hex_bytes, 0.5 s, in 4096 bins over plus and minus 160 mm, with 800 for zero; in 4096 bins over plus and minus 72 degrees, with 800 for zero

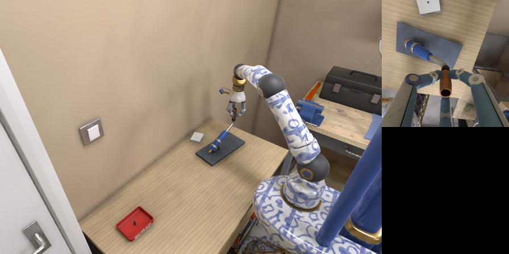R 251 763 1153, -1 100 -1, 85 2 52, 14, tips 0 -15 145, 13 7 145, -14 8 145. Base. Camera 977, 1 60 80, 100 -1 0

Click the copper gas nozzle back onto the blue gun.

7FA7FC8A5800800800D748008077F37F98007F380E7FF7F2800800800
